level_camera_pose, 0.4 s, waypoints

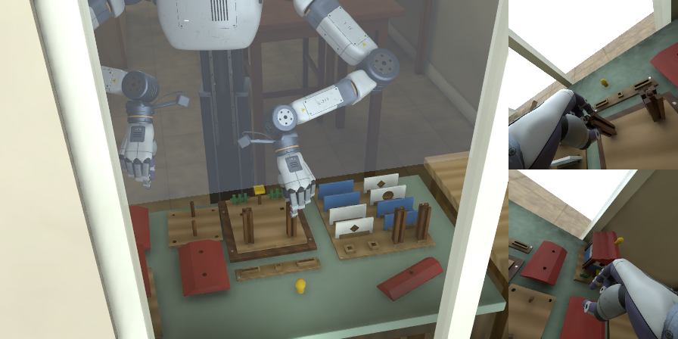R -287 865 1203, 0 100 0, -7 0 -100, 11, tips 15 28 125, 15 65 125, 6 43 74, -10 40 66, -21 39 59. L 54 968 1202, 0 100 -4, -35 4 94, 5, tips 13 -35 124, 19 -66 125, 6 -44 74, -10 -40 66, -21 -39 59. Base. Camera 1066, -2 57 82, 100 4 0
R428716551500600500493500400011t500500500i500500500m500500500r500500500l500500500 L513742551500600496465504594005t500500500i500500500m500500500r500500500l500500500 B500500500

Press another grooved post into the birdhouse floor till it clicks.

R428716551500600500493500400012l501500498 L513747551500600496465504594000t501493498i500503499m500501500l500500499
